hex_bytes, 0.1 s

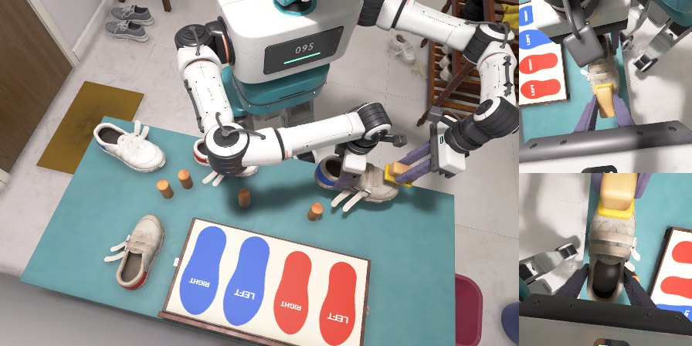R 251 826 374, 0 100 0, -22 0 -97, 76. L 389 757 348, -30 95 -1, 22 8 97, 33. Base. Camera 961, 3 91 41, 100 -3 0

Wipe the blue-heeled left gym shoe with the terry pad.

7F68098D78008008007B27D48398B586D7FE823FFF800800800
